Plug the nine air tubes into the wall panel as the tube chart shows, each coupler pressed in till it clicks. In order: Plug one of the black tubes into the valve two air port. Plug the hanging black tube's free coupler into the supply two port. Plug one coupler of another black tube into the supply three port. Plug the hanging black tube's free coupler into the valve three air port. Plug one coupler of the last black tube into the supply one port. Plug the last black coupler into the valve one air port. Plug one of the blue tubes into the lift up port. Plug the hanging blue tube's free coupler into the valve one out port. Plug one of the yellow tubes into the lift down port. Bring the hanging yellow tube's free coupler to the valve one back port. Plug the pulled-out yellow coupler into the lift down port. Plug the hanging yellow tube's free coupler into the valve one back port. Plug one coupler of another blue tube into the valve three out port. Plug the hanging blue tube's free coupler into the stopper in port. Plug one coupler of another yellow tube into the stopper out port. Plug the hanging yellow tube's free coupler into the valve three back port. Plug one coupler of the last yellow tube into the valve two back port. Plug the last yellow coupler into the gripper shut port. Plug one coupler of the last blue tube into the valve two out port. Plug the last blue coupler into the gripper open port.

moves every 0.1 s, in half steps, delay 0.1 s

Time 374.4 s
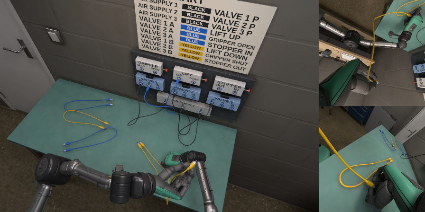C553 R512777355500600500407500536008t518531606i518563607m506544574r490540566l478539560e539721268 L518666312579500562463419546002t515464624i524450625m506443627r489457556l478458551e407685320

Rt500502500i500496500
R503502499i500496500
R503500499t500502500i500496501
Ri500501501
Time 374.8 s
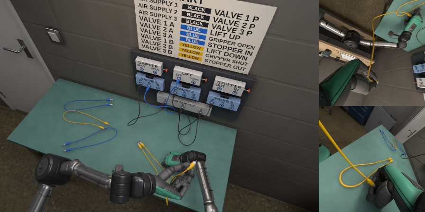C553 R512777355500600500407500536003t518533606i518559607m506544574r490540566l478539560e539721268 L518666312579500562463419546002t515464624i524450625m506443627r489457556l478458551e407685320

Rt500502499i500498499m500500499r500500499l501500499
Rt501505497i501495497m500500497r500500497l501500497
Rt501507496i502492496
Rm500500497r500500497l501500497
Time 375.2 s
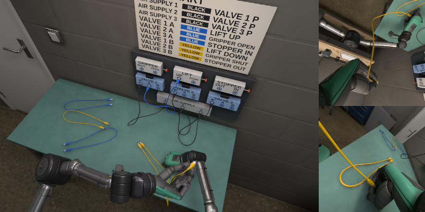C553 R512777355500600500407500536001t518535605i518558607m506544572r490540564l479539558e540721268 L518666312579500562463419546002t515464624i524450625m506443627r489457556l478458551e407685320

Rt500508497i501492497m500500497r500500497l501500497
Rt501508497m500500497
Rm500500497r500500497l500500498
Rm500500497l500500498
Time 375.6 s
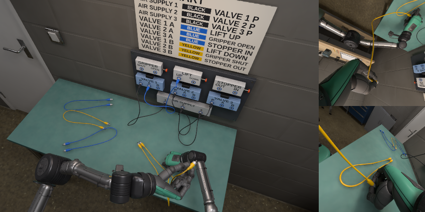C553 R512777355500600500407500536001t518535606i518558607m507544569r490540561l479539555e540721268 L518666312579500562463419546002t515464624i524450625m506443627r489457556l478458551e407685320

Rm500500497r500501497l500500498
hold
Rm500500497r500501498l500501499
hold
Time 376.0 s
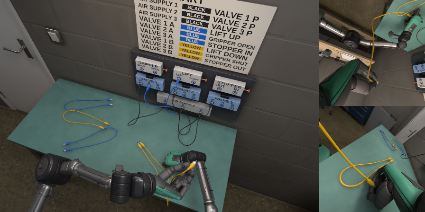C553 R512777355500600500407500536001t518535606i518557607m507544565r490540558l479539553e540721268 L518666312579500562463419546002t515464624i524450625m506443627r489457556l478458551e407685320

hold
R500496500m500501499r499501499l500501499 L481514521500490500500
R500490500 L463530545500480500500
R497478501 L450542563500472500500
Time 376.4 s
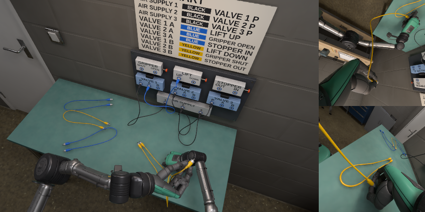C553 R512777355500600500407500536001t518535606i518558607m507544563r490541557l478541552e540721268 L515668315575500566461419544002t515464624i524450625m506443627r489457556l478458551e405685321

R498462499i502492495r500502499l500501499 L442548570500470500500
R500442500 L440552573500468500500
R501424498 L440552573499466502500
R506416483500508493500e523456479 L440550573499466502500
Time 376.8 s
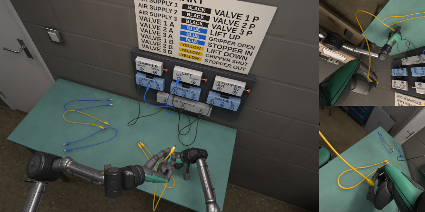C553 R512767355500600500407500536001t518535606i519557607m507545563r490543556l478542550e541718267 L503678331559499581452419534002t515464624i524450625m506443627r489457556l478458551e395690325

R514412464500516486500e539450459 L442550574500466500500
R519406453501520484500e543448449 L446546568500468500500
R519404453501520484500 L453542558499474502500
R519402453500520481500 L471524534500484500500
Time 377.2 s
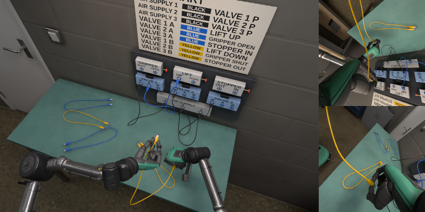C553 R515751349508600501411507544001t518535606i519557607m507545563r490543556l478542550e547708260 L491688346541500591446419524001t515463624i523452625m506443627r489457556l478458551e386695327

R519402453500520481500
R519400453500520481500
R521400454500520481500e508450469 L501498498
R521402454500522481500e504446472
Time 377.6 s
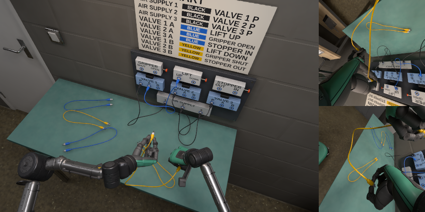C553 R520727338523597499421519559001t518535606i519557607m507545563r490543556l478542550e552699251 L488691350534500594444419520001t515463624i523452625m506443627r489457556l478458551e384697327

R518404454500520481500
R516410458501518484500
R516422465500516486500
R510452478499510490500
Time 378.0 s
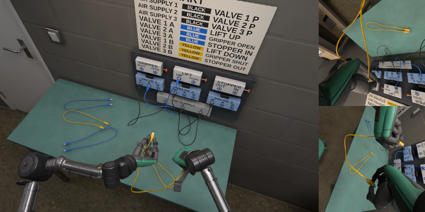C553 R524707328535594496434527570001t518535606i519557607m507545563r490543556l478542550e553689245 L488691350534500594444419520001t515463624i523452625m506443627r489457556l478458551e384697327

hold
hold
hold
hold
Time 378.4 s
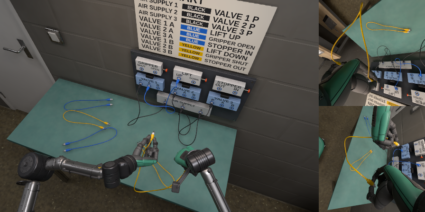C553 R525703327538593495437529572001t518535606i519557607m507545563r490543556l478542550e552687244 L488691350534500594444419520001t515463624i523452625m506443627r489457556l478458551e384697327

hold
B502499500
B507497500
B513493500
